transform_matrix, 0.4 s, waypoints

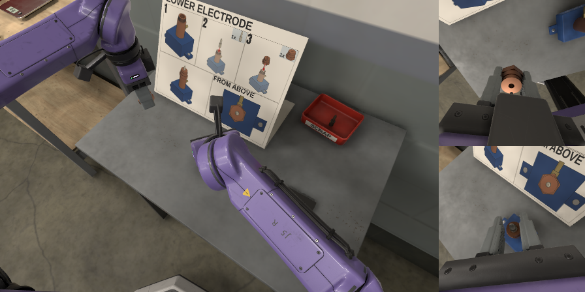R 556 10 129, 51 48 -71, 68 -73 0, 28. L 567 191 179, 0 0 -100, -61 -80 0, 34. Base. Camera 293 -186 636, 43 29 -86, 46 -89 -7
right matrix: 0.521 0.684 0.511 0.556 0.487 -0.729 0.480 0.010 0.701 -0.001 -0.713 0.129; gripper: 0.028
left matrix: 0.796 -0.606 0.001 0.567 -0.606 -0.796 -0.001 0.191 0.002 0.000 -1.000 0.179; gripper: 0.034
base: 0.000 0.000 0.000

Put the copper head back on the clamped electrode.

right matrix: 0.521 0.684 0.511 0.543 0.488 -0.729 0.480 -0.005 0.701 -0.001 -0.714 0.148
left matrix: 0.796 -0.606 0.002 0.565 -0.606 -0.796 -0.001 0.163 0.002 0.000 -1.000 0.180; gripper: 0.000
